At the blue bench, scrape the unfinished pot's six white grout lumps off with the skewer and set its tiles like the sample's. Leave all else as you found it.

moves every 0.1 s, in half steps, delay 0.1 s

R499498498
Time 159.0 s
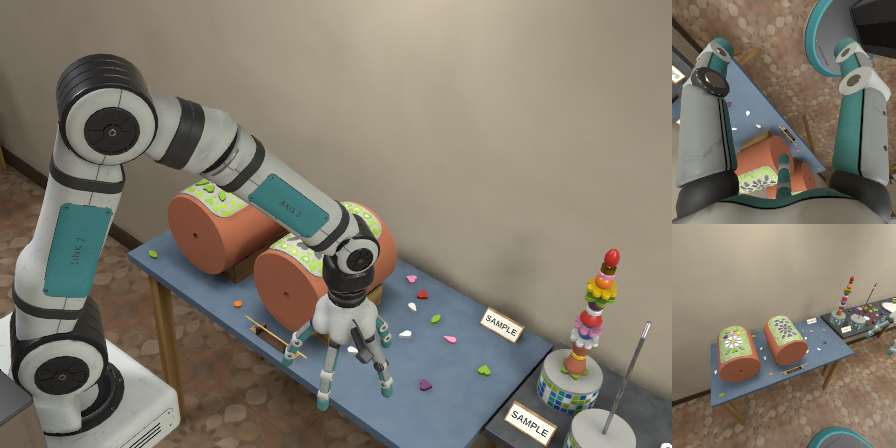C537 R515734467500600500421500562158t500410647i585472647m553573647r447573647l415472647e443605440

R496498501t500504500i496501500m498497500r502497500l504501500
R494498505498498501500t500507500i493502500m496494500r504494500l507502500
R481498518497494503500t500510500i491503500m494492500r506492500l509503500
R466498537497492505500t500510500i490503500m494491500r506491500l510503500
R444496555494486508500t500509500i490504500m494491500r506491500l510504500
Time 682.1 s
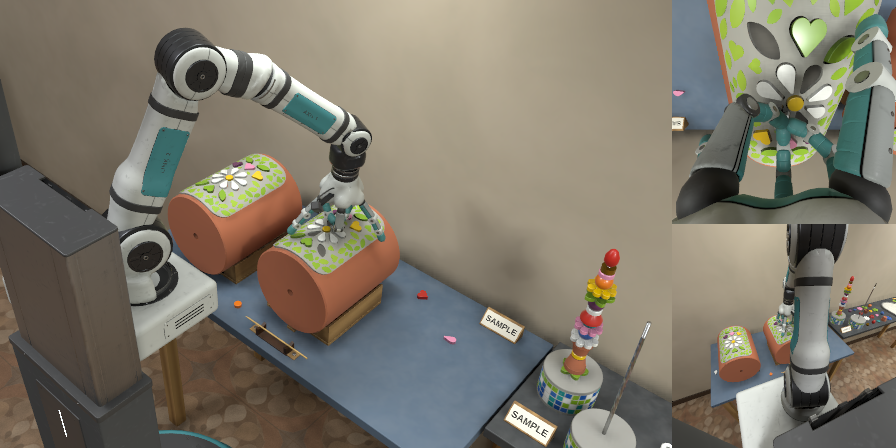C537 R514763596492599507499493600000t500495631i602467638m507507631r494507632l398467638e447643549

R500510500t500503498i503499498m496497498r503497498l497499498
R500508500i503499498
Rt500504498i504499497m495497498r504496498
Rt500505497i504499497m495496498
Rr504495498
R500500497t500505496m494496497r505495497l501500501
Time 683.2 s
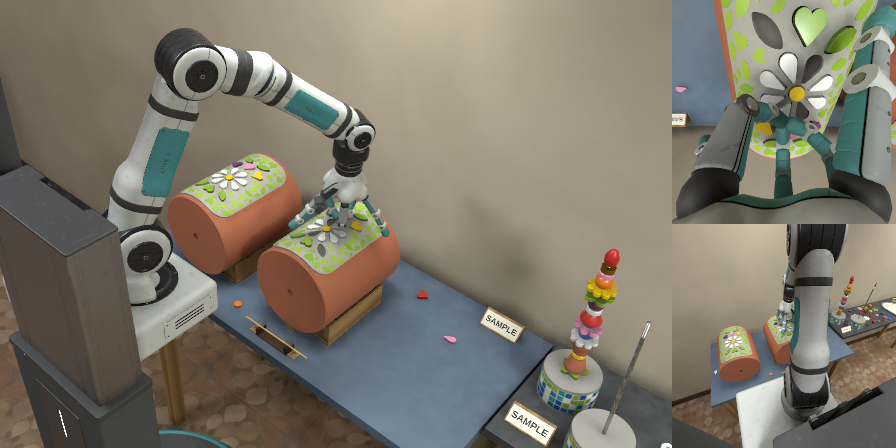C537 R516760597492599506499493600000t500495632i605466636m506505632r494505632l397466637e447643549

R515484511t500509492r507493493l501501501
Rm492493493l501500501
Rt500508493i501500500m493494494l505502504
Rt500504496i496501503m495498497r504497496l507502504
Rt500501499i497501502m497501499r503500499l507502504
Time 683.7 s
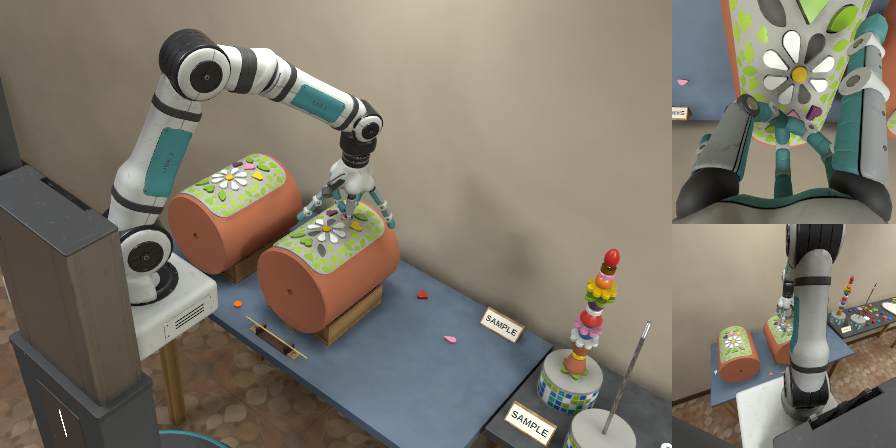C537 R519757600492599506499494600000t500495633i602467638m506504632r494505633l399467639e448644550

Ri500499500l503501502
Rt500501498i503499497r503500498l499499499
Ri506498496l496499498
Rm497499498l496499497
Ri505498496r503499498l496499497
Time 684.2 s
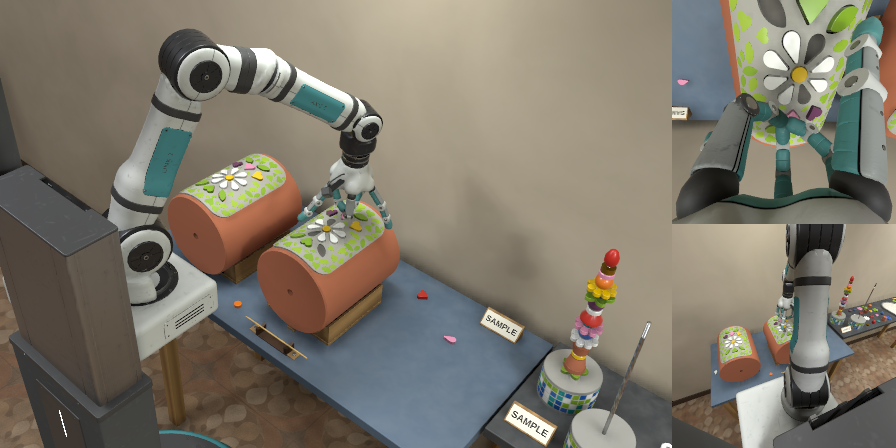C537 R519757600492599506499493600000t500494632i601467639m506506633r494506633l404469641e448644550

Rt500502499l497499498
R498498501t500500499i504499497m499501499r501500498l497499498
R495498504500502500500t500492500i504499497m503507500r497506499l493498496
R483500514498508501500t500484502i509497492m508513500r492513500l491497493
R466500528497516505500t500483501m509514501r491514501l490497492
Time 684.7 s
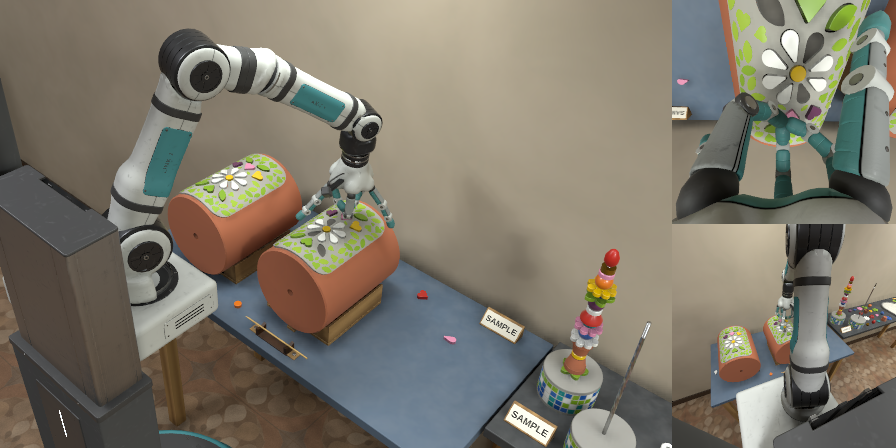C537 R519757600492599506499494600002t500492632i605466636m507507632r493507632l398467638e448644550

R448498546494526508500i507498494m507510501r493511501
R432496562491532508500i504499496r497505500l497499498
R420496572488538507500i504499496m501502500l496499496
R415498573488540507500i502499498l496499496
R414498575488540505500m499500500l497499497
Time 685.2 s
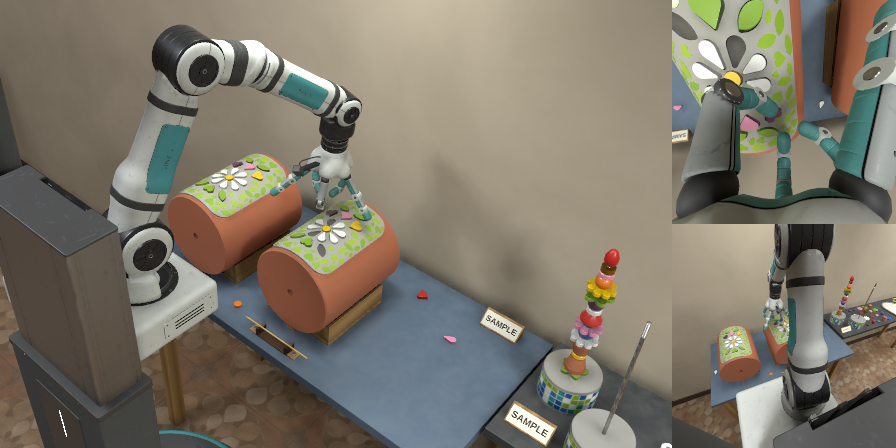C537 R504756614488599501524502597034t500475633i612464630m516520633r485520633l390465632e444644555

R414496575490540503500
R411496572488542502500
R413498570490542501500
R413498570492542499500
R410498570493542498500
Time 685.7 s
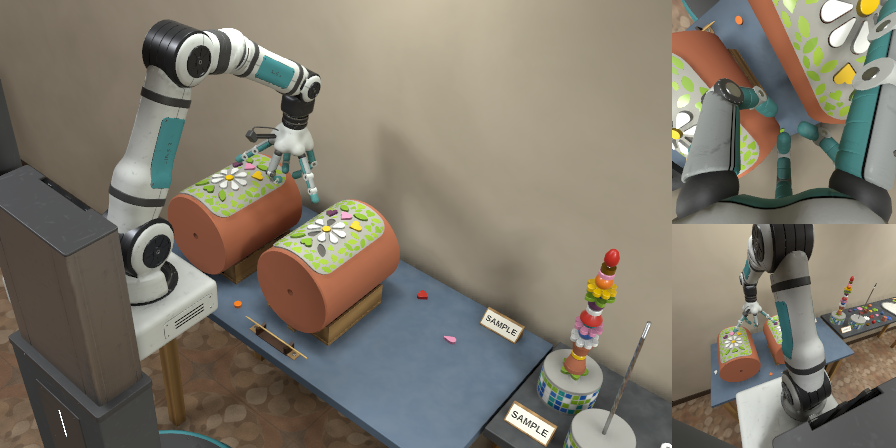C537 R480756634486599495558512580034t500475633i613463629m515520633r485520632l387464629e439645563

R409498569495542497500
R409500566496542495500
R410504564496544495500
R410508564496544495500
R408514561499544496500
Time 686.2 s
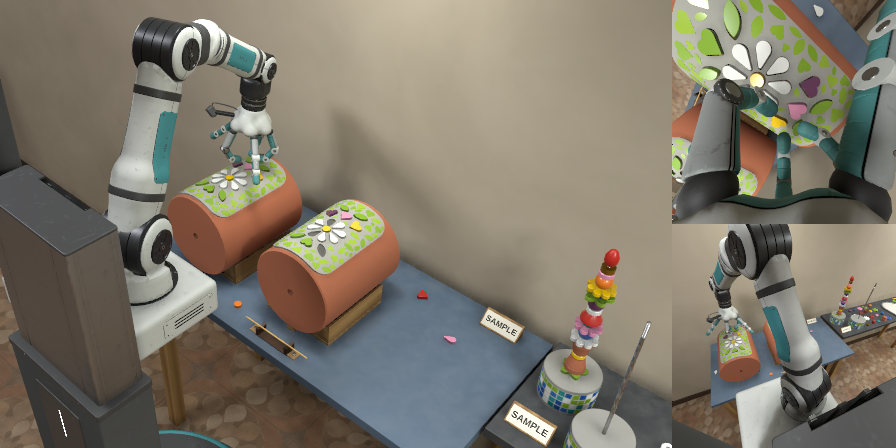C537 R455757653488599495585513551034t500475633i613463629m515520633r485520632l387464629e432647571

R408520559501546494500
R411532556501548494500
R414544553502548496500
R419558547502548496500
R424570540502548496500
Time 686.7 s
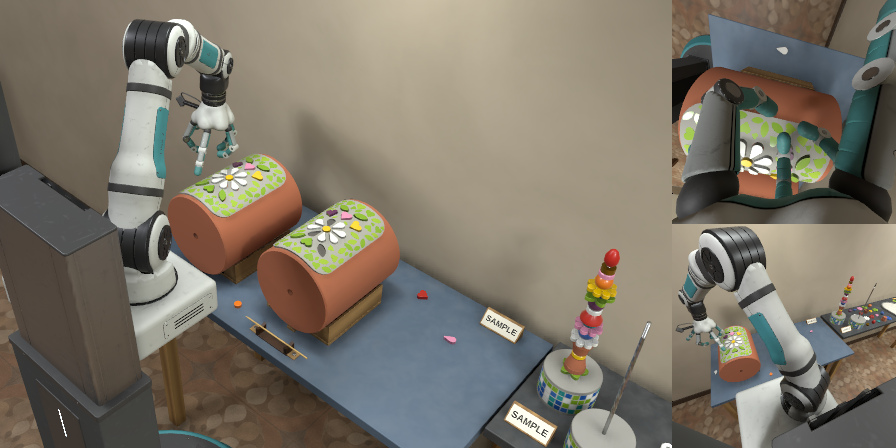C537 R431764669492600497599508510034t500475633i613463629m515520633r485520632l387464629e424653582

R433582532502548496500
R443592522502546496500
R455600512502544496500
R466608500501542494500
R483608489499536493500
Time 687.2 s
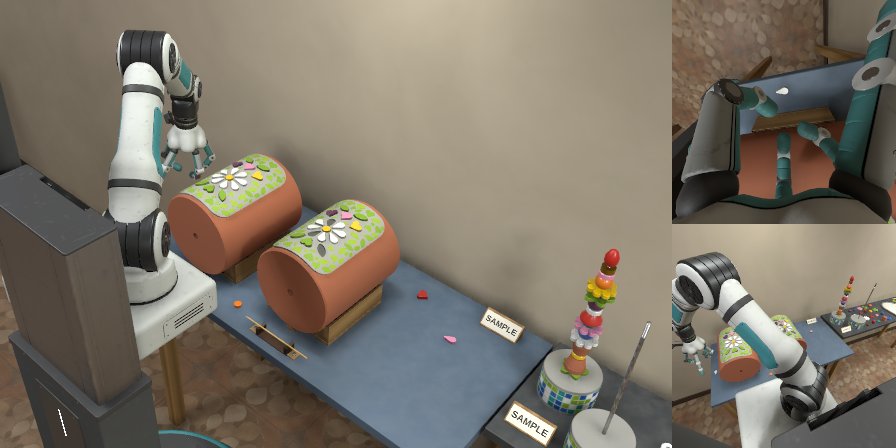C537 R414788678496600500595504468034t500475633i613463629m515520633r485520632l387464629e417664595

R499604474498526491500
R511586467498518491500
R516562466499510493500
R514536476499504496500
R510518484
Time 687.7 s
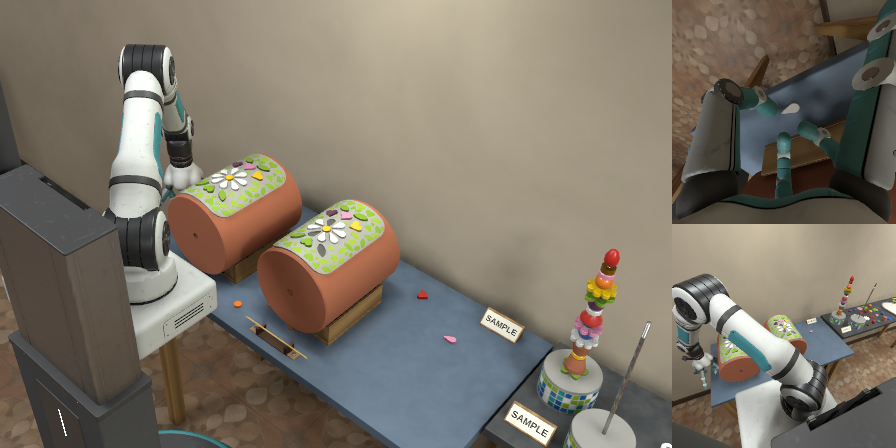C537 R414813672503600498585496447034t500475633i613463629m515520633r485520632l387464629e414675604

R505506493499502498500
R502500496
hold
hold
hold
hold
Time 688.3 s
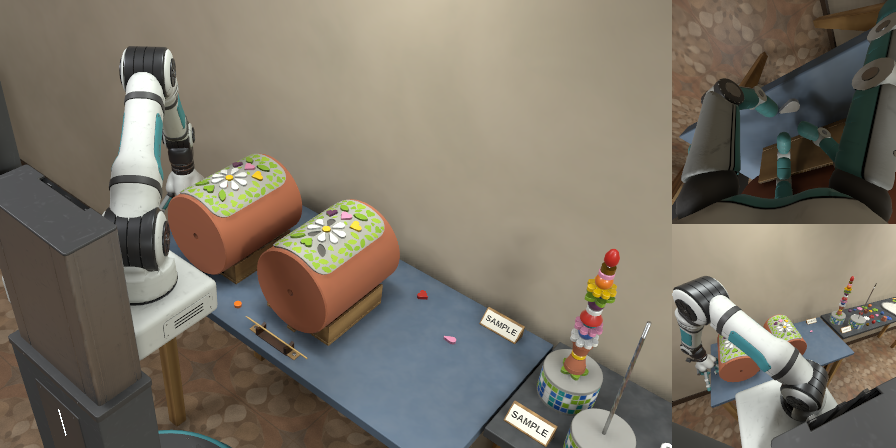C537 R415816670505600497584495446034t500475633i613463629m515520633r485520632l387464629e415676605

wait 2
R508506504500498500500t500504500m498497500r502497500
R516516510500496500500t500505500m497496500r503496500
R515524508500496500500t500505500m497496500
R508528504t500505500m497496500r503496500
R504522499t500505500m497496500r503496500
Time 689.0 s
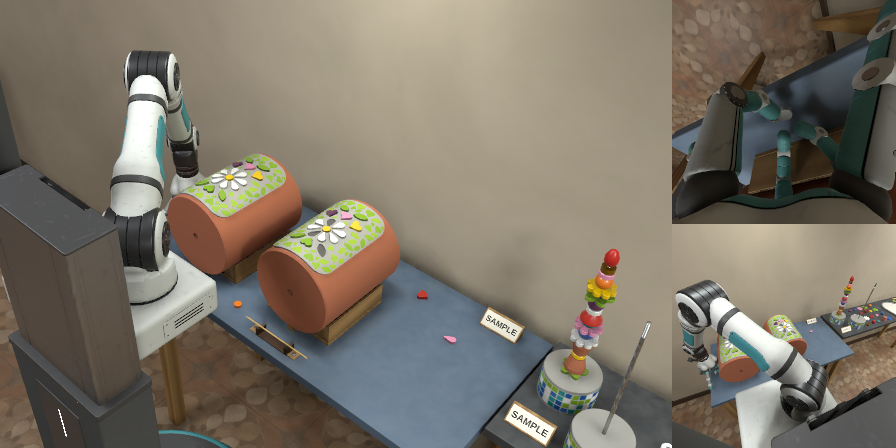C537 R418820672505600497585494448025t500480633i613463629m512517633r488517632l387464629e416679607

R503514497t500505500m497496500r503496500
R502504499t500505500m497495500r503496500
Rt500505500m497495500r503496500
Rt500501500m497495500r501500500
Rt500502498m499499498r501499498
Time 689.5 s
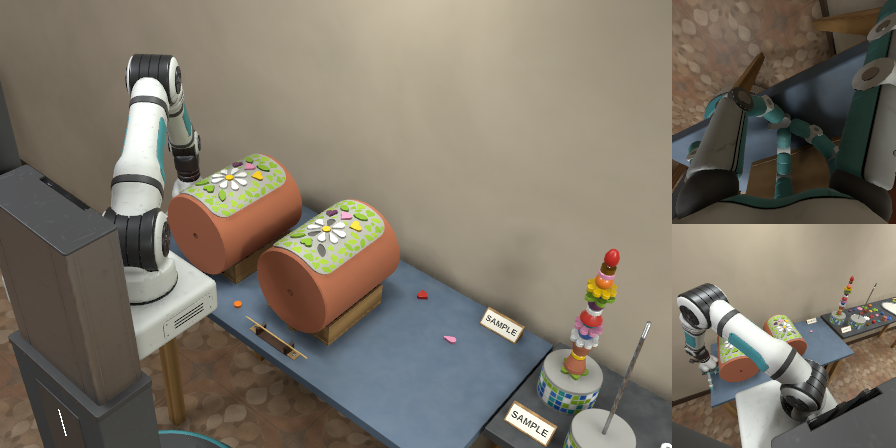C537 R418823672505600497585495448014t500486634i613463629m509512634r491513633l387464629e416682608

Rt500504496i498501502m498497496r502497497l503501503
Ri495502504l506502505
Ri494502505
Ri494502505m498498498l506502505
Ri494502505l506502505
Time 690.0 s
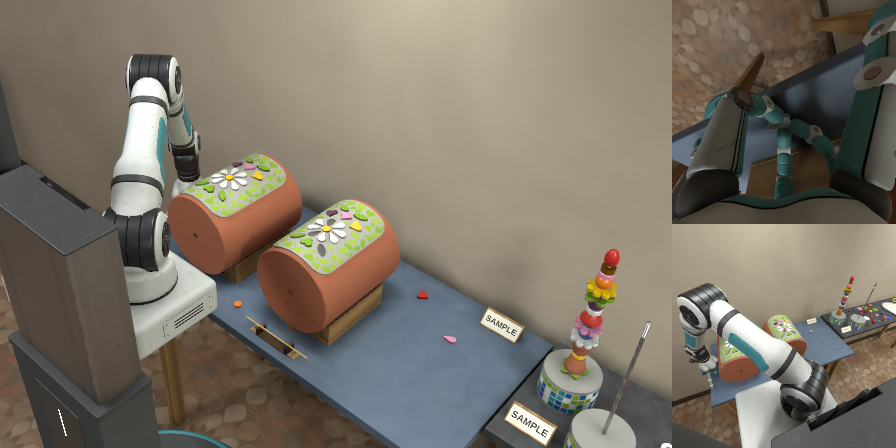C537 R418823672505600497585494448013t500486633i608465633m508511632r491513632l393465634e416682608

Ri494502505m498497498r502496498l506502505
Rt500505497i502500498l498499498
Ri502499498r502496497l498499498
Ri502499498r503496497l498499498
Ri502499498l498499498
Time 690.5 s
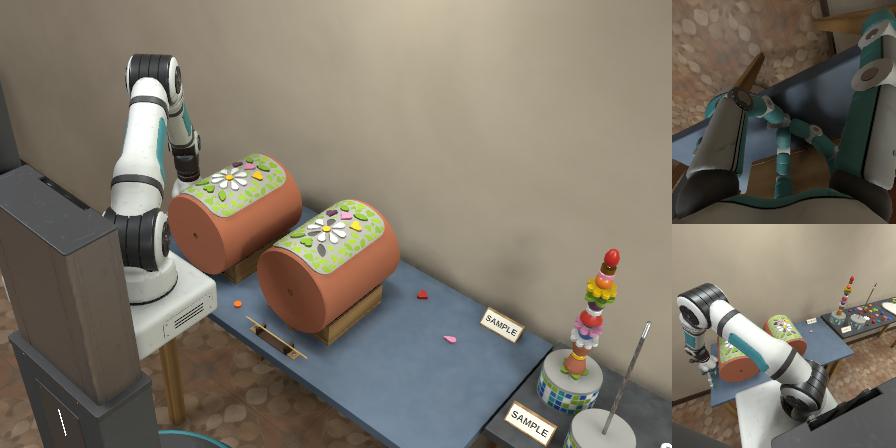C537 R418823672505600497585495448013t500487633i605466635m509511632r490512633l395466635e416681608

hold
hold
Ri502500498l498499498
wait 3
R499496498
R497488500501500502500
R494468505503504503500
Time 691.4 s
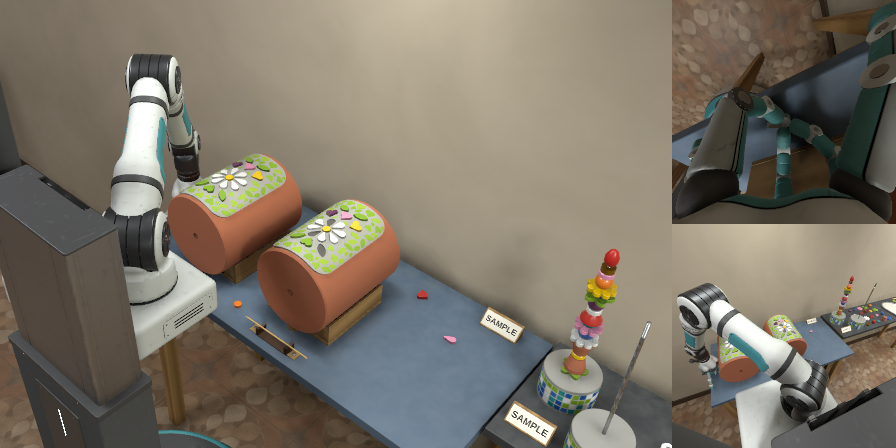C537 R418822672505600497585494448013t500487632i608465632m509511633r490513633l391464632e416681608

R490444513504508502500
R488418520504512505500
R490396522505512509500
R503382516505510509500
R517376504504506507500
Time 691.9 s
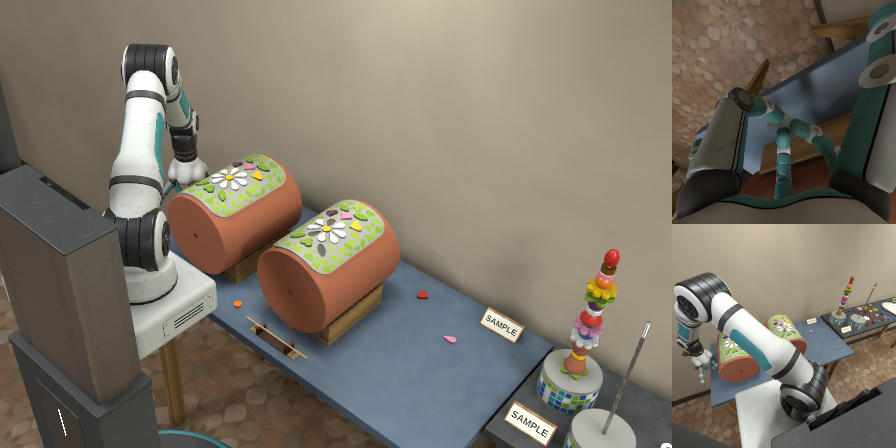C537 R415806677500600500581500442013t500487633i608465632m509511633r491512632l391464632e416672602

R532376491501502507500
R547380479499496506500
R561392464500490503500
R572404452500486500500
R585420442499484498500
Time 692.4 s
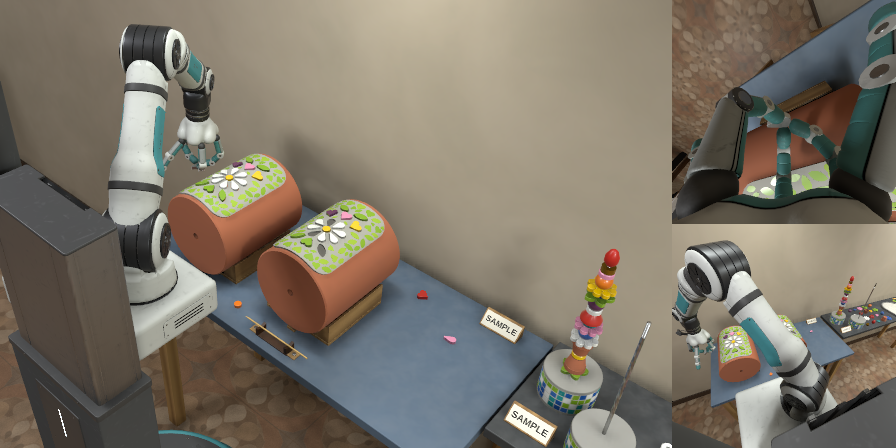C537 R425774674495600502582505443013t500487633i608465632m509511633r491512632l391464632e422656587

R592434436497484497500
R597450429496484495500
R599462425496482495500
R601476421495482497500
R601486418493484495500
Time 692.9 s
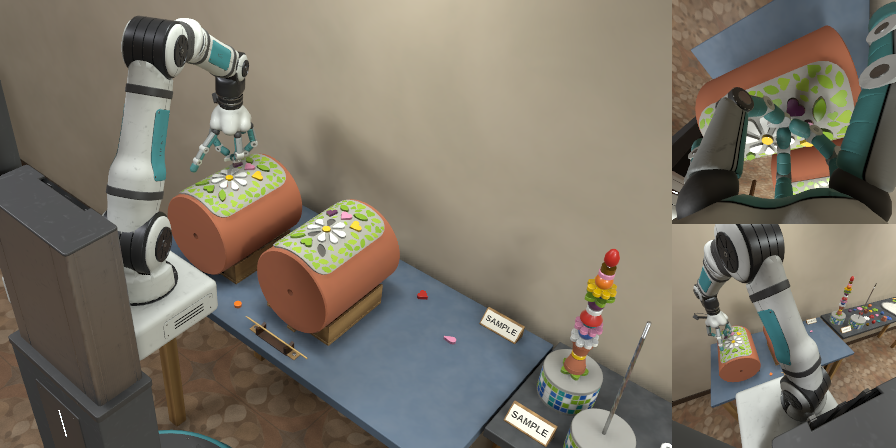C537 R450758657497600500590503456013t500487633i608465632m509511633r491512632l391464632e428646570

R600494417495484494500
R600496414496484493500
R599500412496486493500
R596502412494486492500
R595504410494486492500
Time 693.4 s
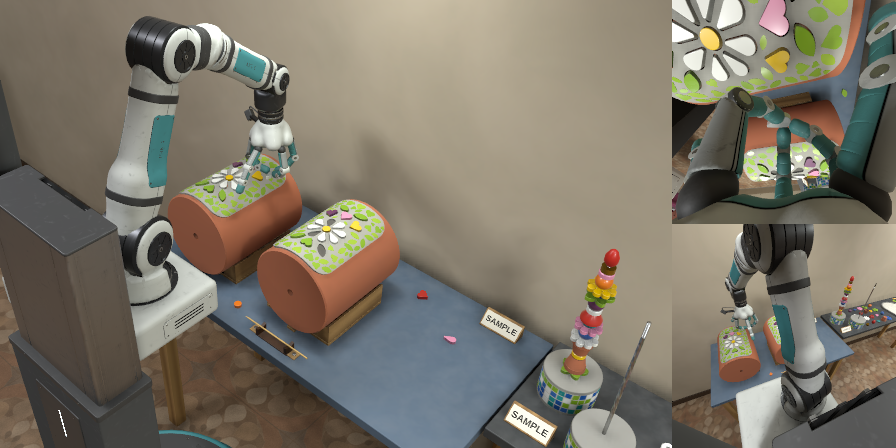C537 R477756635502600496595497470013t500487633i608465632m509511633r491512632l391464632e433642560

R595504410496484493500
R592504410498484491500
R587502414497486490500
R572502427497488490500
R556500443496490493500
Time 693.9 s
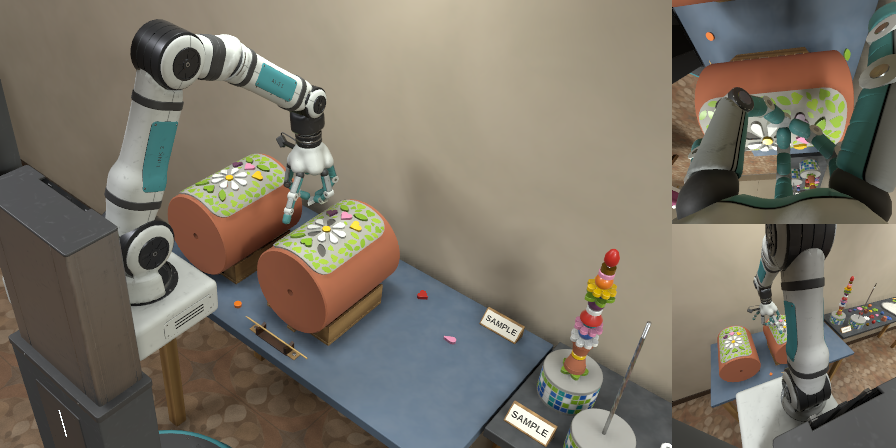C537 R502758611509599494598490483013t500487633i608465632m509511633r491512632l391464632e437641552

R534500463498494494500
R516500482
R505498493
hold
hold
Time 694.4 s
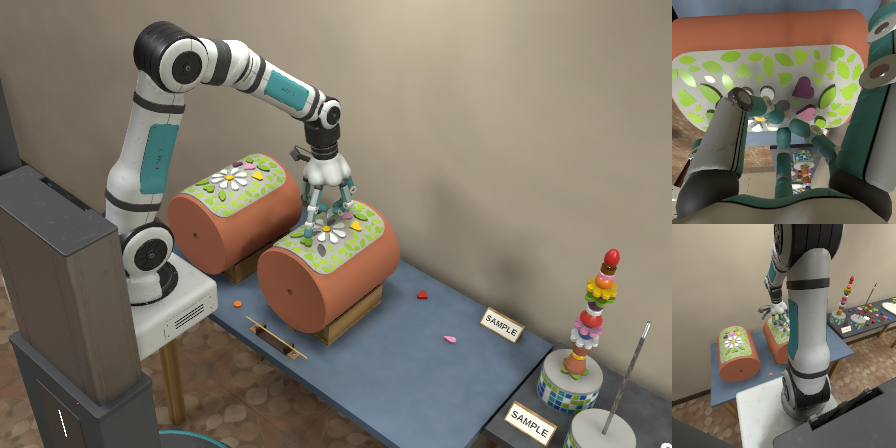C537 R511758603513599493598486488013t500487633i608465632m509511633r491512632l391464632e438641550

hold
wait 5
R500504497500492500500
R497510497498486501500
R497516497498484501500
R497518497498486501500
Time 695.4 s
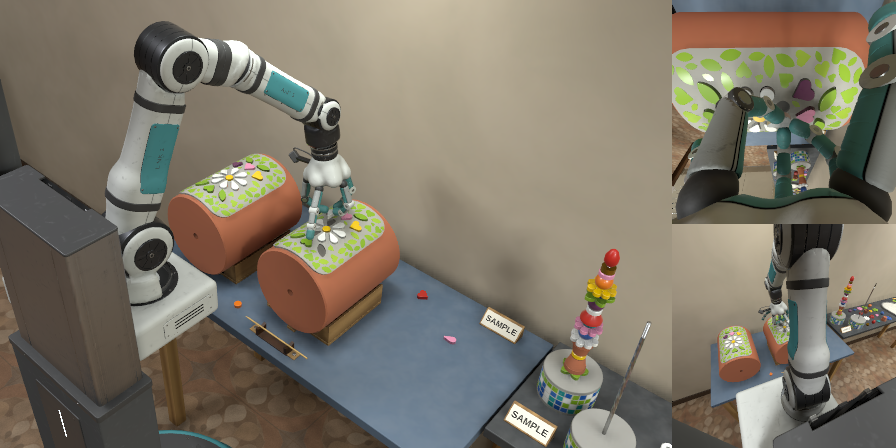C537 R510759603513599493599487493013t500487633i608465632m509511633r491512632l391464632e439641550

R500518497500492500500
R502516496
R502512496
R500508497
R500502500
